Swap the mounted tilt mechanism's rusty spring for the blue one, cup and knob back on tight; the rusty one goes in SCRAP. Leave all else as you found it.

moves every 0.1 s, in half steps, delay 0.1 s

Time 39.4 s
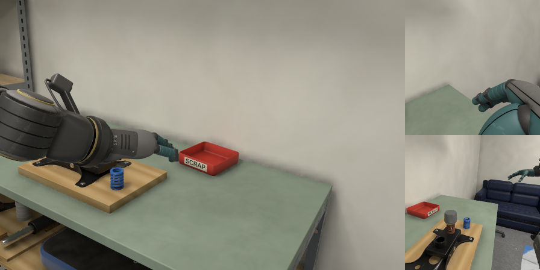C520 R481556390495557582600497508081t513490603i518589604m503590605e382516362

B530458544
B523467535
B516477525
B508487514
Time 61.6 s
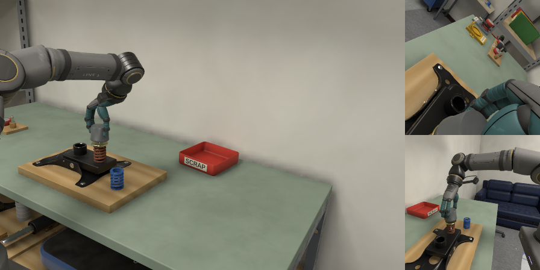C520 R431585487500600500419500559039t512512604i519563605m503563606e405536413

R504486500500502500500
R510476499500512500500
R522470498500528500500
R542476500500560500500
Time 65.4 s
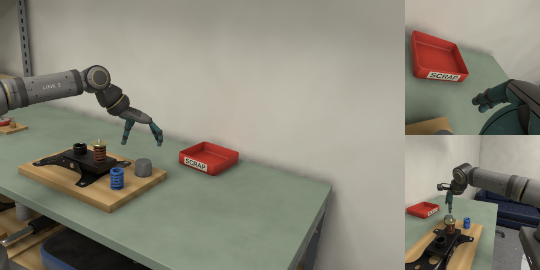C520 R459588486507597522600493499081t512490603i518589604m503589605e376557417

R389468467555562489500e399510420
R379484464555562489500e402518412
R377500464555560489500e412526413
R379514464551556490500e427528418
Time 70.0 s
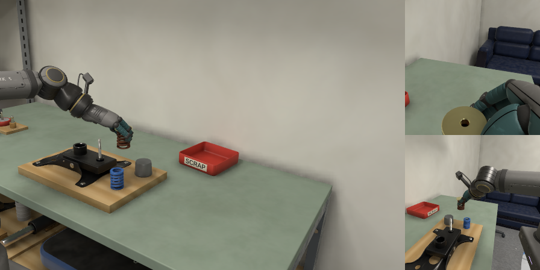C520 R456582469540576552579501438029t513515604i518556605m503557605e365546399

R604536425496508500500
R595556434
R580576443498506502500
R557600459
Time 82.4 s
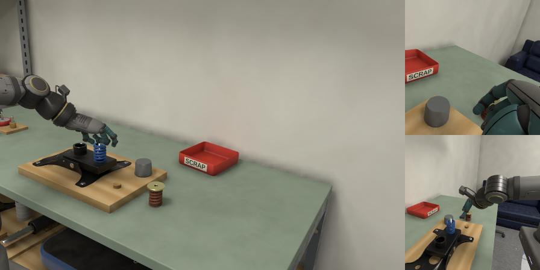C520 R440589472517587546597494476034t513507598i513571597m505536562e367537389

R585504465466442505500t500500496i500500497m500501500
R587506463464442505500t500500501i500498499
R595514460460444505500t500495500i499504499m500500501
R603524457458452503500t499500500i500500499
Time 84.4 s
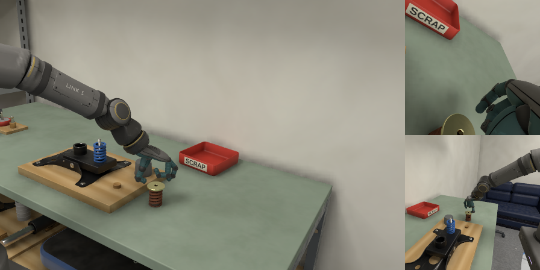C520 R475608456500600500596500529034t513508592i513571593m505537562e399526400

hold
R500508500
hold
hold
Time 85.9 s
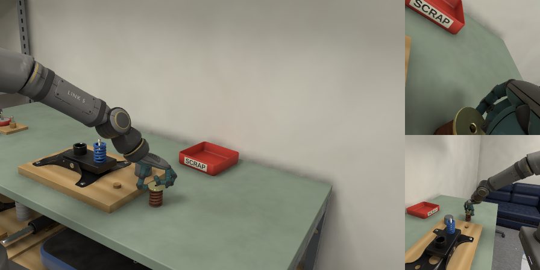C520 R476612456500600500596500529026t513513591i513565591m505537561e399527401

R500498500m500500497
R500494500
R502490500m500500497
R502484500
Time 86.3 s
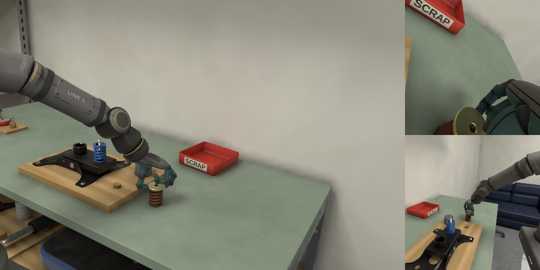C520 R475611456500600500596500529025t513513591i514565591m505537557e399527401

R502478500m500500498
R502470500e504488482
R500456500t501505499m500500498
R500440500
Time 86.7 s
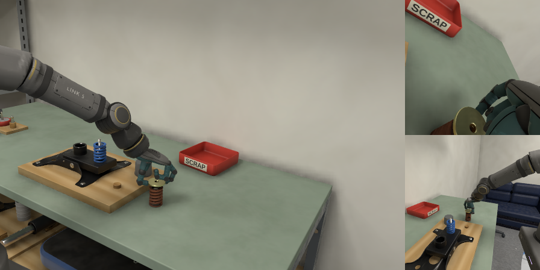C520 R475607456500600500596500529025t513514591i514565591m505537555e399525398

R496416504
R489398509m500501498
R472392520
R451400534e489488467
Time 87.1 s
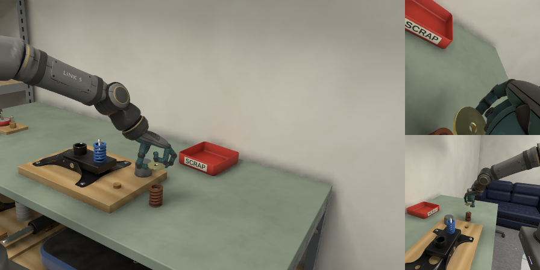C520 R474593457500600500596500529025t514514591i514565591m505538553e399522392

R428424550e479498486
R411450564e470508502
R402474570e461516519
R396490575e458524528
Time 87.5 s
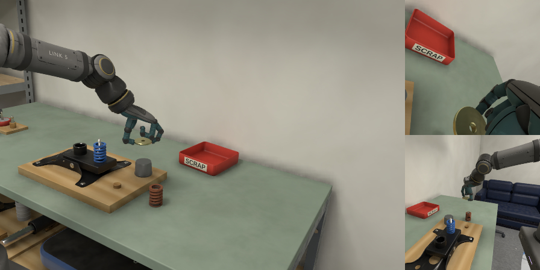C520 R462583466500600500596500529025t514514591i514565591m505538552e395522391

R394498575
R394500575
R396500575
R400500571
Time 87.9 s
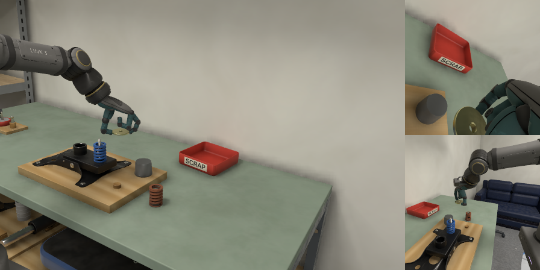C520 R445583477501600500596499529025t514514590i514565591m505538552e388527396

R415502561
R432500548
R458500530
hold
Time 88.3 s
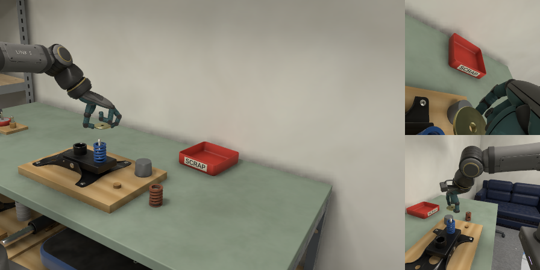C520 R433583486501600500596500529025t514514590i514565591m505538552e384532401

R494500504
hold
hold
R504508500
R504518498502500498500
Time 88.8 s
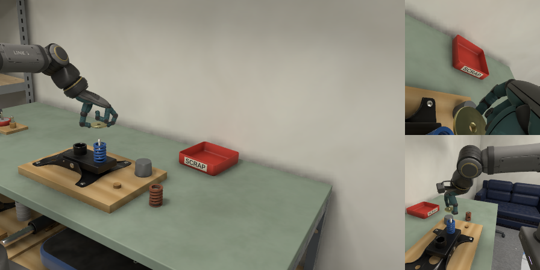C520 R432583487500600500596500529025t514514590i514565591m505538552e384533402

R504530498e496502500
R504536498e496502500
R504534500
R504528500
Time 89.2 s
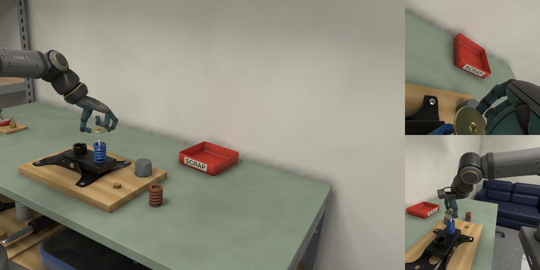C520 R432588486501600501596498529025t514514591i514565591m505538552e383533402

R502524500
R502520498
R502518498
R502518500
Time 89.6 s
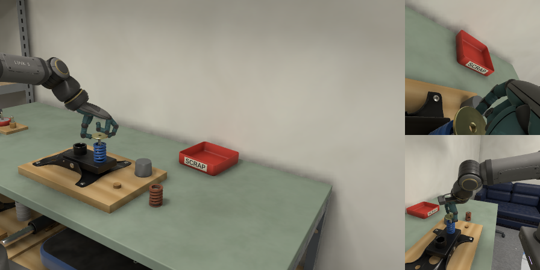C520 R432592486501600501596498529025t514514590i514565591m505538552e382534402

R502520500
R502520500
R502518500
R502514500
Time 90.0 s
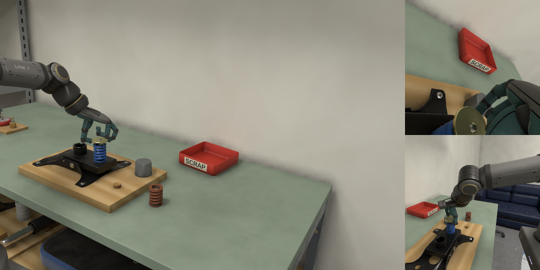C520 R432595486501600501596498529025t514514590i514565591m505538552e381535403

R502510500
hold
hold
hold
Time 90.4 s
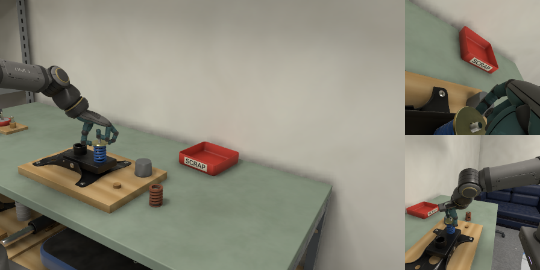C520 R432596486501600501596498529025t514514590i514565591m505538552e381535403

hold
Rt500502500i500497499
R502496500t500499500i500499500
Rt499499500i500501500
Rt499499500i500502500
Rt499498500i500503500
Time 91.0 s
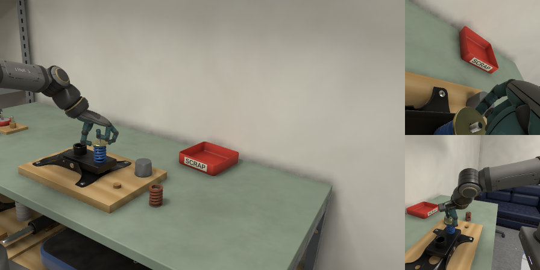C520 R432596487501600501596498529027t513512591i513567592m505538552e381535403

Rt500497501i500503500
R502492498t500491507i499508507m500499504
R502484498t500489511i499512513m500498506
R502472500t499485512i500516512m500499507
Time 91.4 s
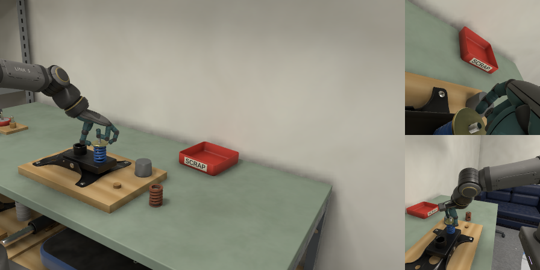C520 R432596486501600501596499529036t513507595i513573596m505537554e381535403

R506464500t502486506i501513505m500500505
R518454500m500500504
R536448501500502500500t500495499m500500503
R572460502
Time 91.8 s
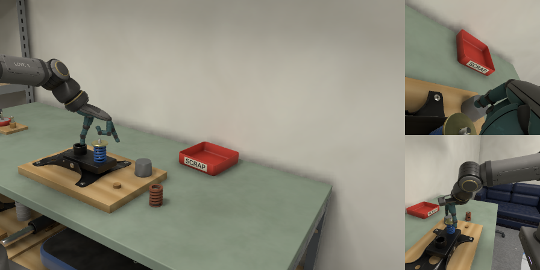C520 R433590486501600501596498529058t514492604i513588604m505536561e383533402

R605478503498504502500
R629496503498506502500e561504539
R635510505
R621536502500504502500
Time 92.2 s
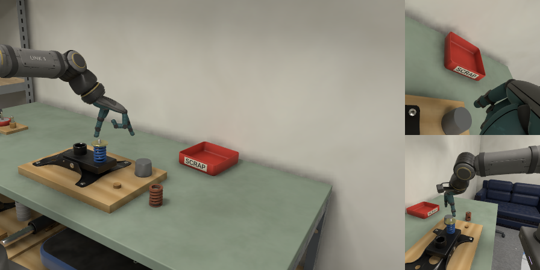C520 R448586487501600500596500526059t513490603i513587604m505536562e391534408

R595562502
R560576499
R530570500502502500500
R512548499
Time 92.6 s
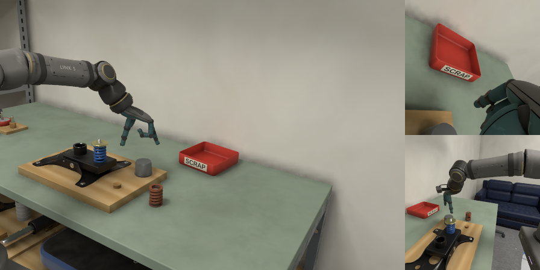C520 R462595487500600499597501525059t513490603i513587604m505536562e396537413

hold
R500510500500500500500
hold
hold
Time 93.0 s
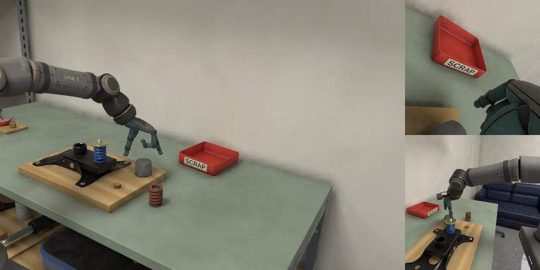C520 R463600487500600500597500525059t513490603i513588604m505536562e396538414

R502498500
hold
Ri501502500m500501508
Ri503502500m499510528
Ri504501500m498535540
Rm499546533
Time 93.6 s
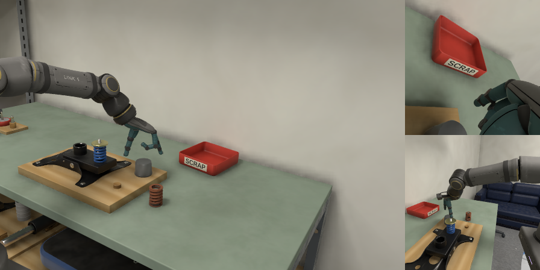C520 R463600487500600500597500525064t513490603i516589604m504544589e396538414

Ri502500500m499543517
Rm500526503
Rm500512500
hold
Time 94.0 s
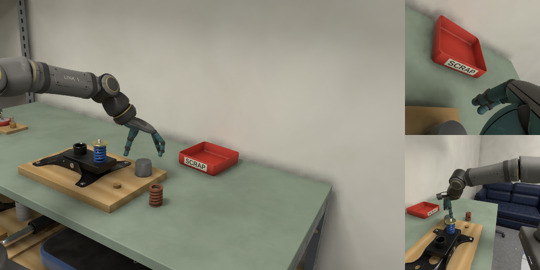C520 R463600487500600500597500525081t513490603i518587605m503588605e396538414

hold
R504522498t500508501i500498500m500497500
R506542498t500513501i500492500m500491500
R506558498t500516501i500490500m500488500
R506558498t500513500i500492499m500488500
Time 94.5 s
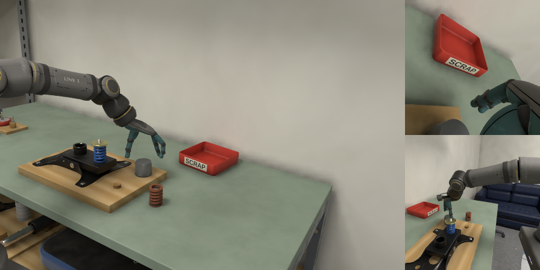C520 R463603487500600500597500525071t513499604i517581606m503584605e395540415

R504544498t500513500i500491499m500488500
R502528500t500514500i500489500m500488500
Rt500503500i500488500m500488500
R502506500t500501500i500495500m500494500
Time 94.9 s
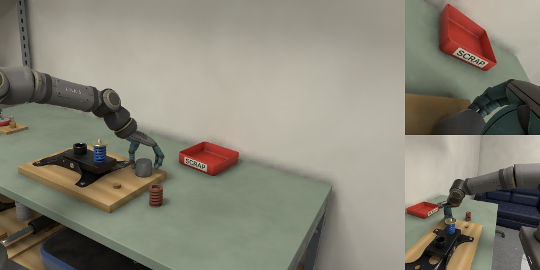C520 R463610487500600500597500525043t513513605i517569605m503569605e395542417

Rt501508499m500501500
Rt501521496i500493499m500499499
Rt502531491i500485497m500495498
Rt502528492m500493498
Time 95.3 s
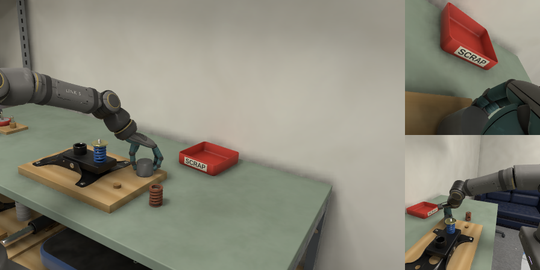C520 R463610487500600500597500525040t512516604i518568605m503568605e395542417

Rt503528492i500481497m500489498
Ri499480496
R502494500
R502488500
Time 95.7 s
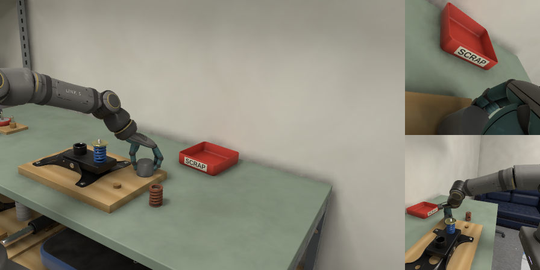C520 R464610487500600500597500525039t512516604i517567605m503567605e395542417

R502482500
R502472500500496500500
R502452500500476500500e518460470
R502426500500448500500e532436447
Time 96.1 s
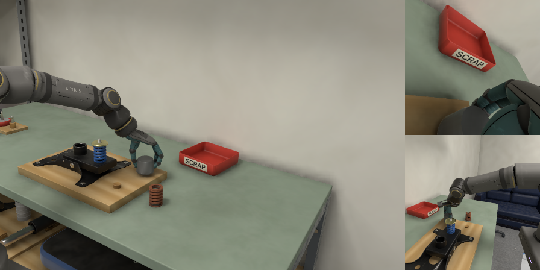C520 R464607487500600500596500527039t513515604i517567605m503567605e395540415

R502396498500418502500e548416426
R500376498500394500500e557418417
R492376497500382500500e561430419
R482388498502376500500e557450433
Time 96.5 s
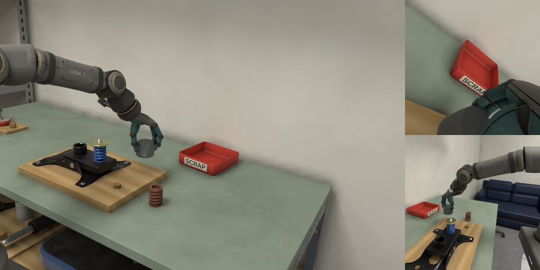C520 R463590487499600499572501569039t513515604i517567605m503567605e403528404

R462418497502374500500e544468454
R442446499502372500500e530486479
R424474500502370500500e516500503
R416490499502370500500e506516526
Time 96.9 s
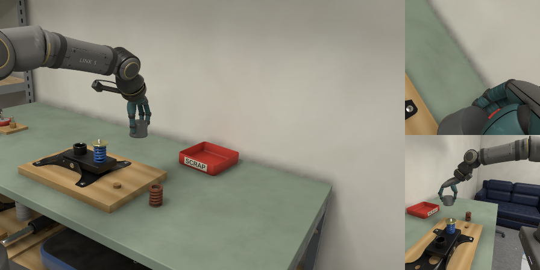C520 R456580487500600499513501599039t513515604i517567605m503567605e409524398

R412500499502370502500e500530546
R410504500502372502500e495542561
R410504500500374502500e492554573
R414506499500380502500e490562575
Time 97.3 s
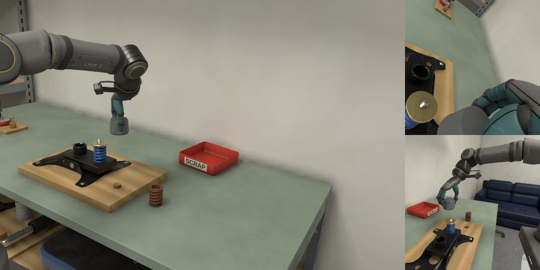C520 R442580487501600500448500585039t513515604i517567605m503567605e409529406

R428514498498400502500e495558563
R448524496498426502500
R470522497498458502500
hold
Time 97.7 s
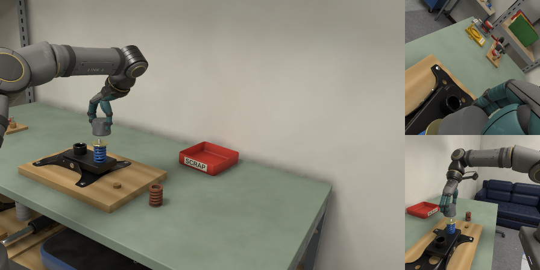C520 R432582487500600500415500553039t513515604i517567605m503567605e408536414

R496506498
R498502498500498500500
hold
hold
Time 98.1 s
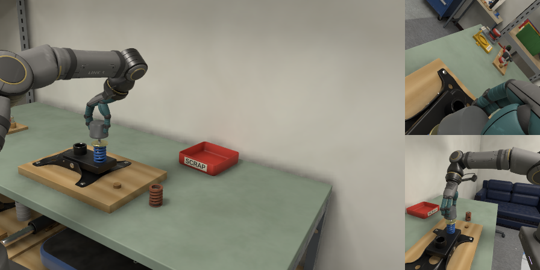C520 R432583486500600500414500551039t513515604i517567605m503567605e408537414

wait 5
R504504498
R504506498
R504510498
R504510498
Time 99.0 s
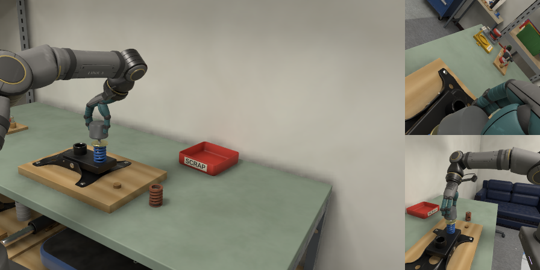C520 R432584486500600500414500551039t513515604i517567605m503567605e408537414

R502512498
R502512498
R502512500t502528491i500481496
R502510500
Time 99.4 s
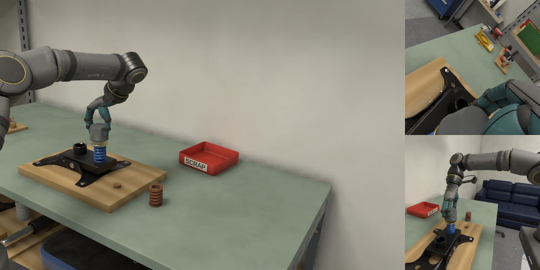C520 R432586486500600500414500551039t513515604i517567605m503567605e408537414

hold
hold
hold
R500502500500530500500
R500502500500562500500
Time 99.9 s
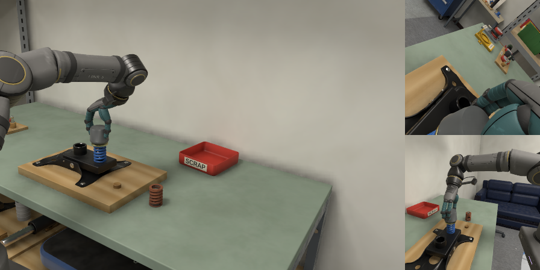C520 R432586486500600500414500551039t512516604i517567605m503567605e407537414

R498502500500600500500
R498502500500626500500
R498502500498642500500
R500504500498652500500
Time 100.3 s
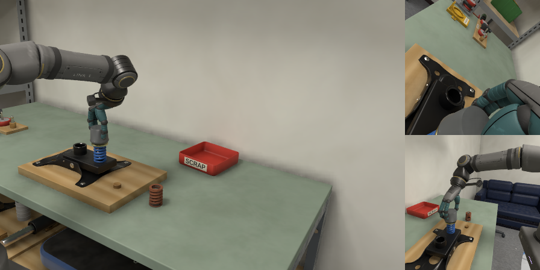C520 R432586486500600500449500586039t512515604i517567605m503567605e396530404

R500504500500656500500
R502502502502658500500e355576490
R502500502502656498500
R502500502502652498500
